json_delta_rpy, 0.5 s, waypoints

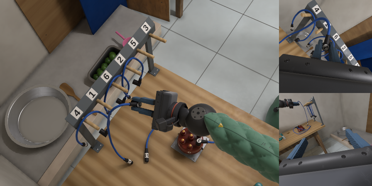R 594 -72 187, 39 92 -7, 92 -39 -10, 110. L 593 824 346, 93 24 -29, 36 -75 55, 19. Camera 282 1062 1198, 34 -29 -89, -78 -62 -10

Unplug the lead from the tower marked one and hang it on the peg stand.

{"right": {"position": {"x": 0.5, "y": 0.3, "z": -0.3}}, "left": {"position": {"x": 73.8, "y": 14.4, "z": -20.9}, "rotation": {"roll": -0.1, "pitch": 0.1, "yaw": -0.1}, "grip": 0.00}}
